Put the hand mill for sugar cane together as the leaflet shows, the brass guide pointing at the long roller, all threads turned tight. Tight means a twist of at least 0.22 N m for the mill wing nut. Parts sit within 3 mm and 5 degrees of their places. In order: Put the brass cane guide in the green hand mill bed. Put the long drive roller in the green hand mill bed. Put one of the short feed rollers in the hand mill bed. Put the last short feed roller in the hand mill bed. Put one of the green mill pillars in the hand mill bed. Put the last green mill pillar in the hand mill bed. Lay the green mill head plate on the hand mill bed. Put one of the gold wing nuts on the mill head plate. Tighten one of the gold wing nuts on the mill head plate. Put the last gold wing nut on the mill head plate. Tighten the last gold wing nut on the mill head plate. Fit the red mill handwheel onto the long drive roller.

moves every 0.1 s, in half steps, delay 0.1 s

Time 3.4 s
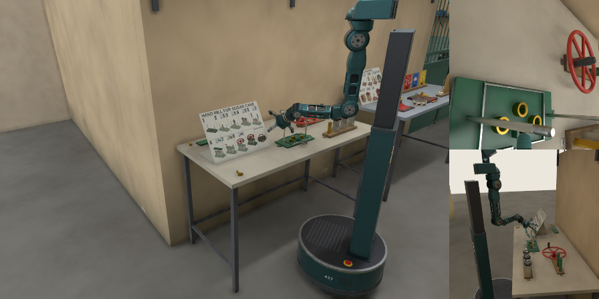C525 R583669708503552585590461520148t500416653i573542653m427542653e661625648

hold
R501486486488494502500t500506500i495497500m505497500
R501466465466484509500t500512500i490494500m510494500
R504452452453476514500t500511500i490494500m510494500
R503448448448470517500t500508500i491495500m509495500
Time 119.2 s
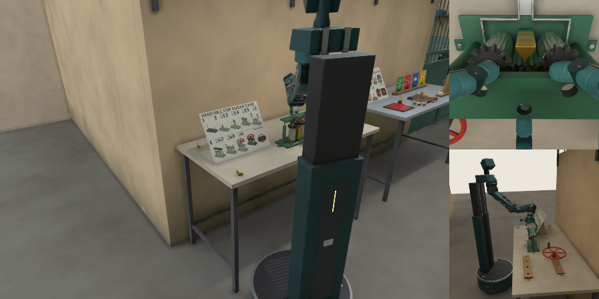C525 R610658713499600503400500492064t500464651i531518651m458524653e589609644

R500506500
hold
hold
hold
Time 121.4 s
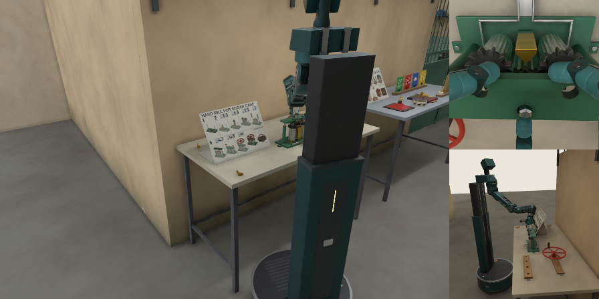C525 R611659713499600503400500492063t500465651i531518650m457525653e589610644

R500468500
R498472501
R500476500
R498478501
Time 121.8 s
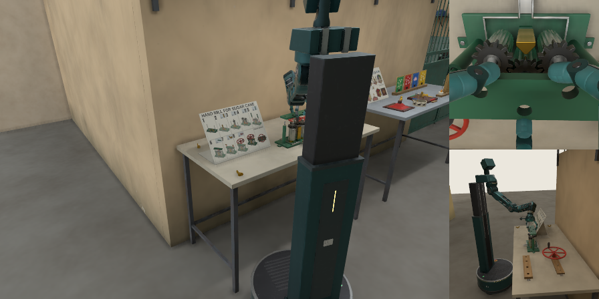C525 R610653713499600503400500492063t500465651i530518650m457525653e589608645

R488486516
R478492530
R483496523
R494498510
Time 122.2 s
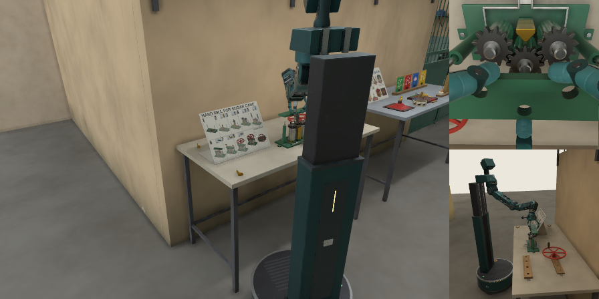C525 R608651717499600503400500492063t500465651i530518650m457525653e588603648

R500498500
hold
R502498495
R507504487503500501500
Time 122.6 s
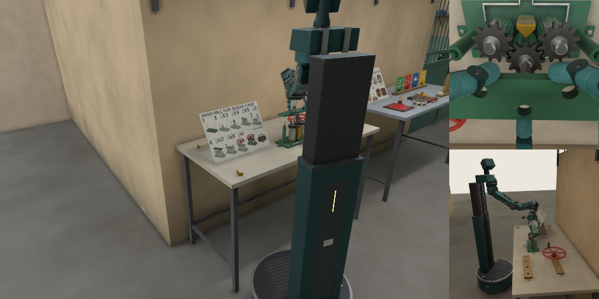C525 R607651717499600503400500492063t500465651i530518650m457525653e588602649

R514510479
R514512476503500501500
R512510480503500501500
R508508486
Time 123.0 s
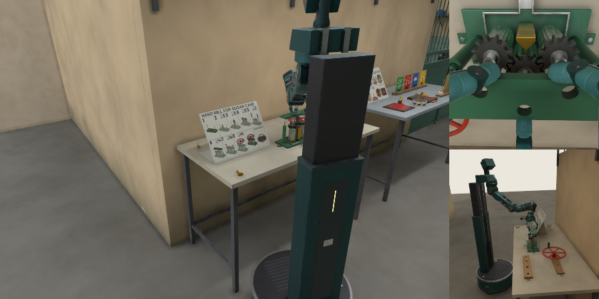C525 R610653713499600504400499492063t500465651i530518650m457525653e589608645

R503504494
R500504500
R498506501
R500508500
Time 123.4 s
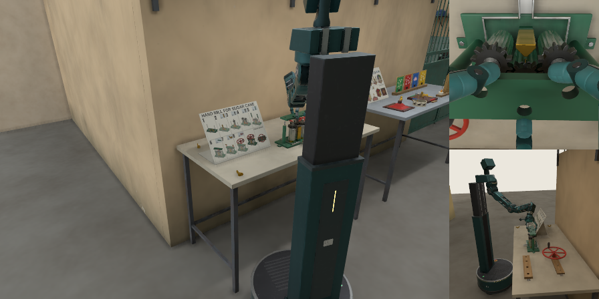C525 R611655712499600505400499492063t500465651i530518650m457525653e589611643

R499508498
R499508498
R500508500
R500510500
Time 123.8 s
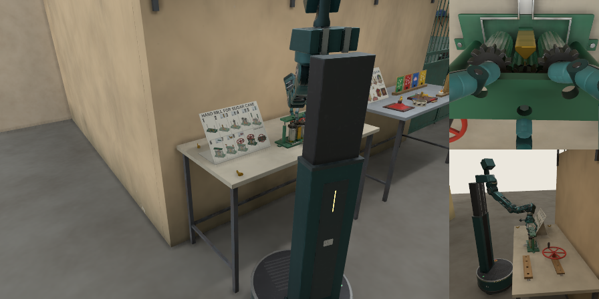C525 R610658712499600505400499492063t500465651i530518650m457525653e589611643

R500510500
hold
hold
R501496497
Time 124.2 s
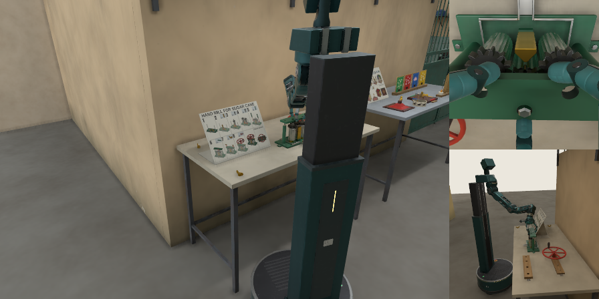C525 R610660712499600505400499492063t500465651i530518650m457525653e589611643

hold
hold
R500504500
R500510500
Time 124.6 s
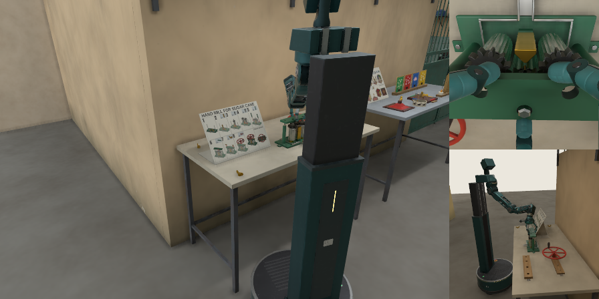C525 R611660712499600505400499492063t500465651i530518650m457525653e589612643

R500512500
R500512500
R500512500
R499512498
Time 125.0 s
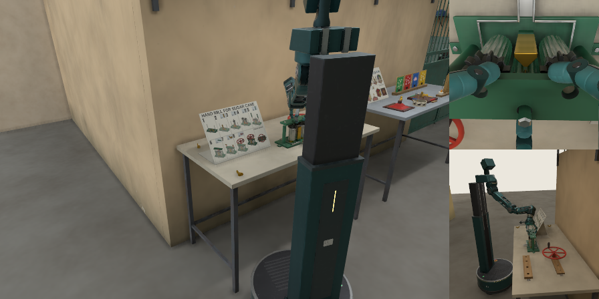C525 R611663712499600505400499492063t500465651i530518650m457525653e589612643

R499512498
R500510500
hold
hold
